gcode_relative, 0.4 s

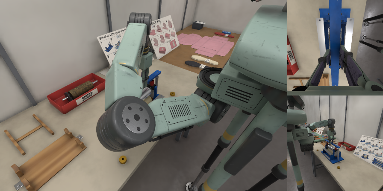R 519 31 994, 0 0 -100, -100 1 0, 26. Base. Camera 195 463 1385, 44 -62 -65, -81 -59 3

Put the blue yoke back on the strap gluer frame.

G91 G1 X0.5 Y-0.5 Z-9.1 A0.0 B0.0 C0.0 S15.4
